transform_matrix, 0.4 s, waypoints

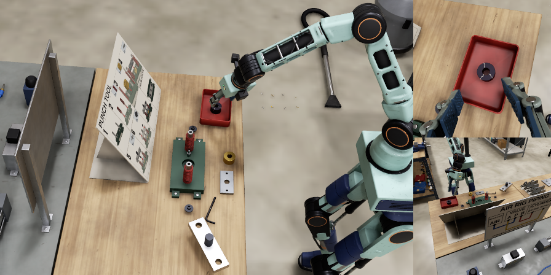R 566 -219 1020, 20 -38 -90, -89 -45 -1, 64. Base. Camera 739 1086 2410, -6 -63 -77, -100 0 8
matrix: 0.407 -0.891 0.199 0.566 -0.807 -0.453 -0.378 -0.219 0.428 -0.007 -0.904 1.020; gripper: 0.064
base: 0.000 0.000 0.000

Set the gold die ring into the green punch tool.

matrix: 0.648 -0.698 0.305 0.525 -0.629 -0.716 -0.302 -0.062 0.429 0.004 -0.903 1.044
